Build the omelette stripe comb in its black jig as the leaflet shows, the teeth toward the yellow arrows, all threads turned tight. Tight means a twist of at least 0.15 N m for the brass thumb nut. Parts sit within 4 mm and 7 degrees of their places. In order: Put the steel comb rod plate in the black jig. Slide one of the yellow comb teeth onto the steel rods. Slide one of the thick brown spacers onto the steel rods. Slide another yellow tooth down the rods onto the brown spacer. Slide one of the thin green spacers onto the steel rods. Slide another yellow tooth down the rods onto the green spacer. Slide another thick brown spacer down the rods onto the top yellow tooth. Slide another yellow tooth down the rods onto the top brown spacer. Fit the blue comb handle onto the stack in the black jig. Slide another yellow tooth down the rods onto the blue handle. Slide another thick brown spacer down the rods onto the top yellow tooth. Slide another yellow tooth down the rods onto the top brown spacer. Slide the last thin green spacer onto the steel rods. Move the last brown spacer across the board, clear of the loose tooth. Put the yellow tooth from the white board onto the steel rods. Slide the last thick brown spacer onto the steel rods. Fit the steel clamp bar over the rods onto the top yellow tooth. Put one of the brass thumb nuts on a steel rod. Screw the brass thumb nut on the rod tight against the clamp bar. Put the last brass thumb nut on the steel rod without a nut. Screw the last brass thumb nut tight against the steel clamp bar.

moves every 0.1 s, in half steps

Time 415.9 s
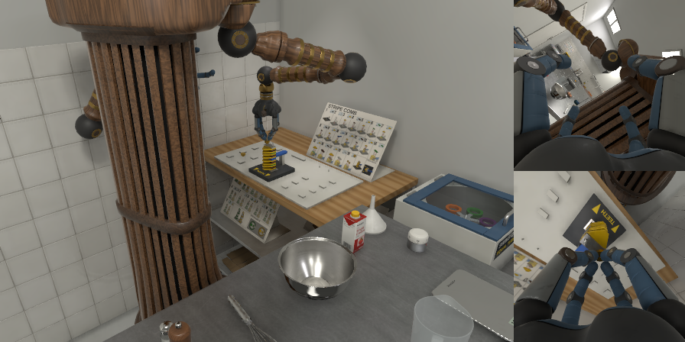C526 R509666683501600500432501574014t500483679i516500679m500517679r483500679e586575616 L435583667566469431503410543138t500579679i578500679m500421679r422500679e318637645

R498498499499398502500
R500498497500400500500e505436532
R500500497500400500500
R498498499500398500500
R498498499500398500500
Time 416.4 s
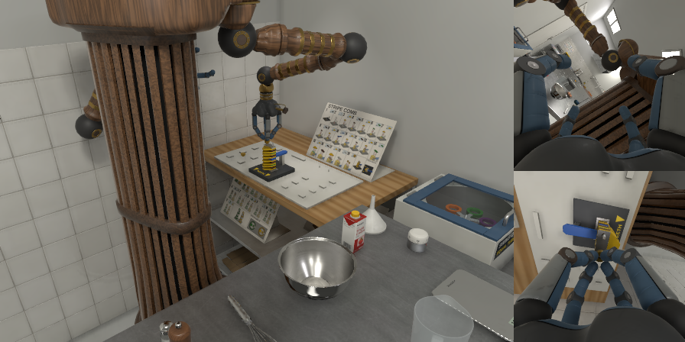C526 R509666683501600500401501484014t500483679i516500679m500517679r483500679e587559625 L435583667566469431503410543138t500579679i578500679m500421679r422500679e318637645

R500498497499400502500
R500498497499400502500e492440532
R501498498500400500500
R500498497500400500500
R500500497500406500500
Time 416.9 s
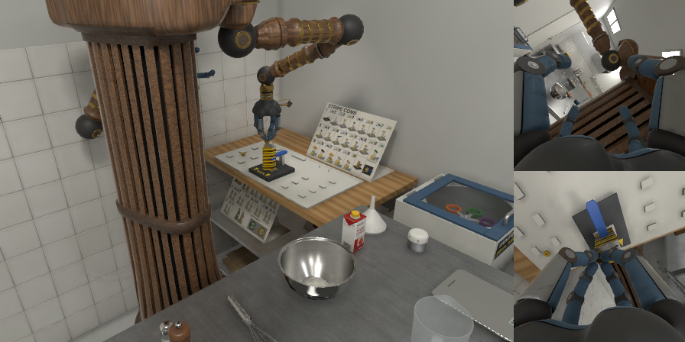C526 R509666683500600500456500410014t500483679i516500679m500517679r483500679e584544634 L434583667566469431503410543138t500579679i578500679m500421679r422500679e319637645

R498510499500442500500
R500520497500488500500
R500516497502542501500
R501508498502584501500e511548473
R501508498500600500500e511558470
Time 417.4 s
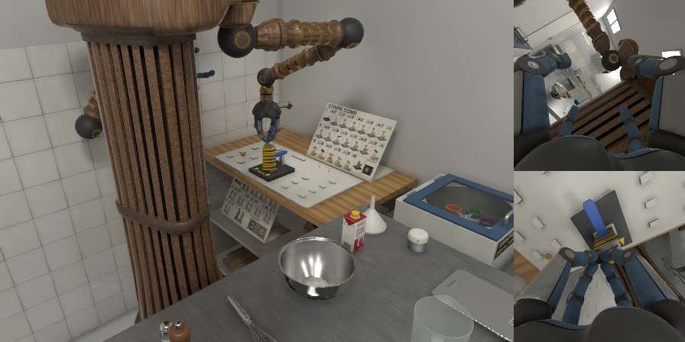C526 R509668683500600500444500417013t500483679i516499679m501516678r483499679e585547633 L434583667566470431503410543138t500579679i578500679m500421679r422500679e318637645

R500508500500604500500i500501500e508560471
R500508500501604498500m498501501r501501499
R501508498501604498500i500502500m498502501
R501508498501604498500
R501508498501604498500m498502502
